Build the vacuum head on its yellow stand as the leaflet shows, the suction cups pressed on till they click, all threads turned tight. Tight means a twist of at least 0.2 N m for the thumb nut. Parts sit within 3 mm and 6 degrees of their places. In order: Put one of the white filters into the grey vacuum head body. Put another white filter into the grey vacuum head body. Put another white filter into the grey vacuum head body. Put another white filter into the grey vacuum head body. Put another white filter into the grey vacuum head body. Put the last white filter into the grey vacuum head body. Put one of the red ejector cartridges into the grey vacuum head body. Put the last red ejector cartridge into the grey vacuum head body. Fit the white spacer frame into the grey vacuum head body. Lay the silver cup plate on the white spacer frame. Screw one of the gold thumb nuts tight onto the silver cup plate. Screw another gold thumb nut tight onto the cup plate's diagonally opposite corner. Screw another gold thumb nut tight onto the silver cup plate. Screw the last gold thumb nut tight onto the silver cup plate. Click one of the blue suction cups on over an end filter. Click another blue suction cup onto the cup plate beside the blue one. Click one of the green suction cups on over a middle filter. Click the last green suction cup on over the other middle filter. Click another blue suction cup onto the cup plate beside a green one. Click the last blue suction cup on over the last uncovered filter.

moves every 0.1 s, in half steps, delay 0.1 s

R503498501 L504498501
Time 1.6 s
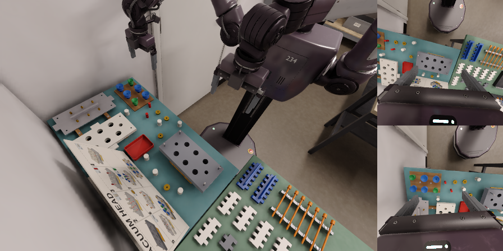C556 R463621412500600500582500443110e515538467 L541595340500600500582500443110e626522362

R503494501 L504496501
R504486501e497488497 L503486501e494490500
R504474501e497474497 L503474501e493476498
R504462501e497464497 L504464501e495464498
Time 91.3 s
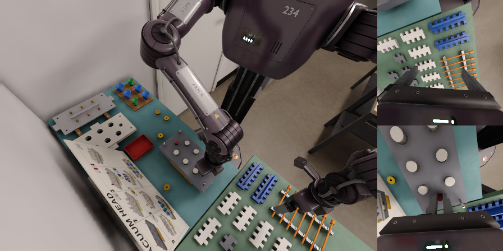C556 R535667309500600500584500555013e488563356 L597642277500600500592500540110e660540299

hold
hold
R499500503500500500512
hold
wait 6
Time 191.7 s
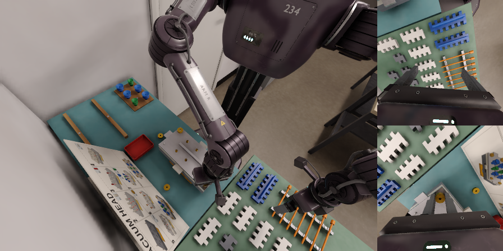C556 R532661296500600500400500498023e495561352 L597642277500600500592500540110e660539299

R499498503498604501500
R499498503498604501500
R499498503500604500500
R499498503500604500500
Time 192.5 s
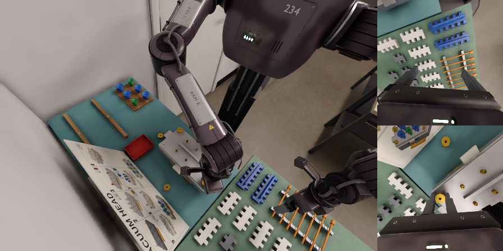C556 R532661296500600500490500599023e494569355 L598642277500600500592500540110e660539299

R499500503500602500500e506500498
R499500503500604500500e507496495
R499500503500604500500e506498498
R499500503500604500500e504498499
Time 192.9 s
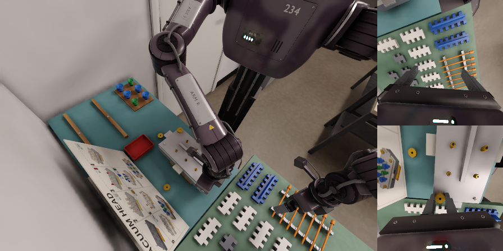C556 R532661296500600500564500577023e494569355 L598642277500600500592500540110e660539299

R499500504500604500500e506500498
R499500504500604500500e506498498
R499500504500602500500
R499500504500602500500e506504498
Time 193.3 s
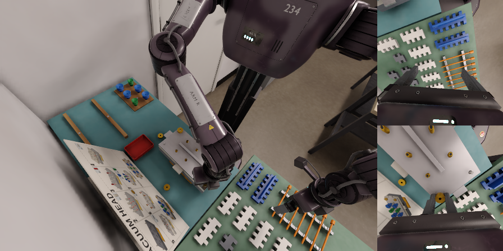C556 R532661296500600500600500508023e494569355 L597642277500600500592500540110e660539299

R499500503500604500500
R499500504500594500500
R499500503500556500500
R499500503500518500500
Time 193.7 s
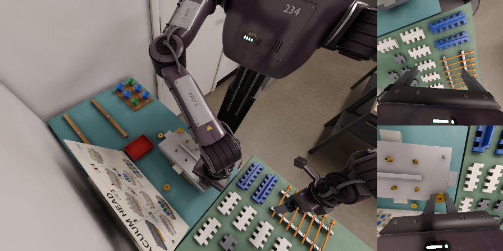C556 R531661296500600500578500438023e494572356 L598642277500600500592500540110e660539299

hold
hold
R499500504500500500512
hold
hold
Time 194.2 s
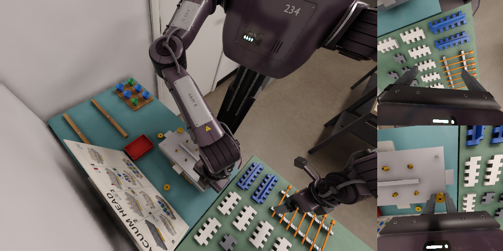C556 R531661296500600500573500431023e494572356 L597642277500600500592500540110e660539299

hold
hold
hold
R501498502498494501500
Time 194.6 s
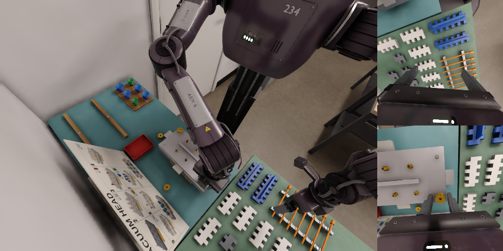C556 R531661296500600500573500431035e494572356 L597642277500600500592500540110e660539299

R501496502498470501500e502486495
R499496504500444500500
R499498503500418500500
R499498503500402500500
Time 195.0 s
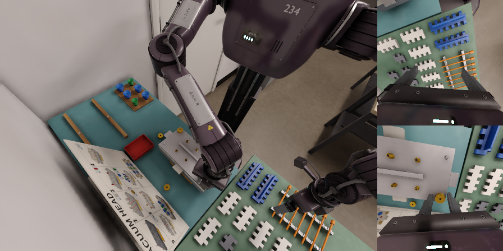C556 R531661296500600500590500456035e494570355 L597642277500600500592500540110e660539299

R499498503500396500500e507472489
R499498504500394500500
R499496503500394500500
R499498504500394500500
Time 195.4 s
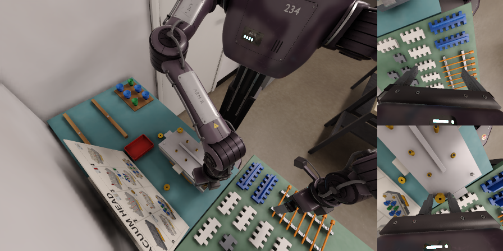C556 R531661296500600500590500543035e494564353 L597642277500600500592500540110e660539299

R499498504500394500500
R499498503500394500500e513468489
R499498503500394500500
R501496504500396500500
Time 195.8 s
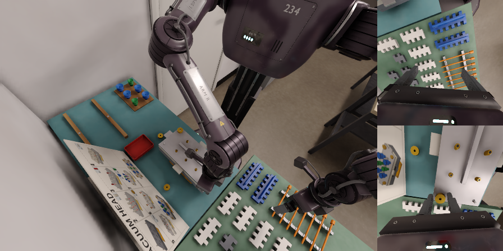C556 R531661296500600500540500592035e495559352 L597642277500600500592500540110e660539299

R501498502498396501500
R499498503498394501500
R498498505500394500500
R498498505500394500500e509492495
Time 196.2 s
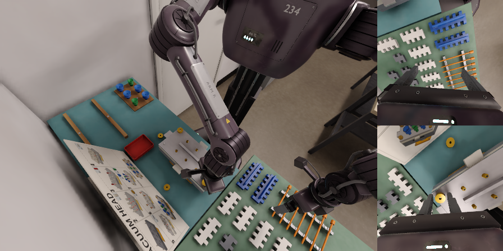C556 R532661296500600500462500592035e497552350 L597642277500600500592500540110e660539299

R501498504500394500500e504504501
R499498503500394500500e504508499
R499498503500394500500e504504501
R499498503500394500500e508502497
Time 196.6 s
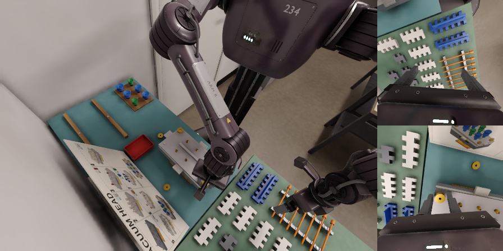C556 R531661296500600500407500536035e498551350 L597642277500600500592500540110e660539299

R501498502500394500500e508502499
R499498504500394500500e504506499
R499498504500394500500e501508502
R499498503498396501500e502504499
